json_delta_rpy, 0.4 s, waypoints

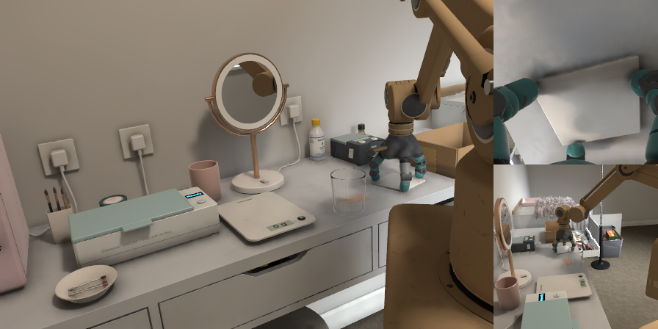R 147 -684 23, 0 0 -100, 20 -98 0, 97, tips 0 -49 119, 56 32 119, -55 32 119. Camera 157 398 425, 34 -89 -30, -94 -33 -10

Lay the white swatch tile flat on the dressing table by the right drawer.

{"arm": {"position": {"x": -0.4, "y": 0.6, "z": 0.0}, "rotation": {"roll": -0.1, "pitch": -0.1, "yaw": 0.0}, "grip": 0.90, "thumb": {"thumb_x": 0.0, "thumb_y": -22.9, "thumb_z": 0.4}, "index": {"index_x": 6.4, "index_y": 3.7, "index_z": 0.3}, "middle": {"middle_x": -7.3, "middle_y": 4.6, "middle_z": 0.4}}}
